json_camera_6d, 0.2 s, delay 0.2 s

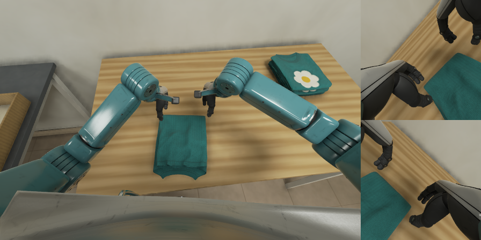R 101 -45 611, -4 69 72, -7 -72 69, 46, tips 15 16 124, 21 77 125, 4 77 125. L -65 -31 610, 2 69 72, -12 72 -68, 45, tips 15 -17 125, 21 -76 125, 4 -77 125. Base. Camera 1401, 0 -51 -86
{"right": {"position": [0.101, -0.045, 0.611], "rotation": [-0.997, 0.027, -0.074, -0.071, -0.724, 0.686], "gripper": 0.046, "thumb": [0.015, 0.016, 0.124], "index": [0.021, 0.077, 0.125], "middle": [0.004, 0.077, 0.125]}, "left": {"position": [-0.065, -0.031, 0.610], "rotation": [0.993, 0.070, -0.097, -0.117, 0.719, -0.685], "gripper": 0.045, "thumb": [0.015, -0.017, 0.125], "index": [0.021, -0.076, 0.125], "middle": [0.004, -0.077, 0.125]}, "base": [0.000, 0.000, 0.000]}

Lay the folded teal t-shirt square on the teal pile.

{"right": {"position": [0.089, -0.044, 0.622], "rotation": [-0.995, -0.030, -0.093, -0.052, -0.643, 0.764], "gripper": 0.046, "thumb": [0.015, 0.016, 0.124], "index": [0.021, 0.077, 0.125], "middle": [0.004, 0.076, 0.125]}, "left": {"position": [-0.068, -0.046, 0.626], "rotation": [0.994, 0.016, -0.112, -0.096, 0.645, -0.758], "gripper": 0.047, "thumb": [0.015, -0.016, 0.124], "index": [0.021, -0.077, 0.126], "middle": [0.004, -0.077, 0.126]}, "base": [0.000, 0.000, 0.000]}
